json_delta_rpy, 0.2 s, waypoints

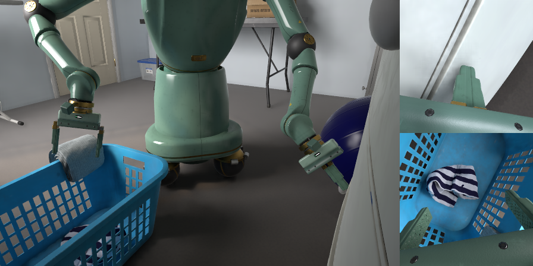R 431 -443 373, 25 -22 -94, -6 -98 21, 110. L 701 286 308, 67 38 -63, -32 -62 -71, 0. Camera 1236 -246 741, -90 21 -39, 23 97 -1

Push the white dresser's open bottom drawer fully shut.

{"right": {"position": {"x": 0.6, "y": 0.2, "z": -0.7}, "rotation": {"roll": 0.0, "pitch": 0.1, "yaw": 0.0}}, "left": {"position": {"x": 11.6, "y": 9.7, "z": -2.5}, "rotation": {"roll": 0.2, "pitch": 0.0, "yaw": 0.2}}}
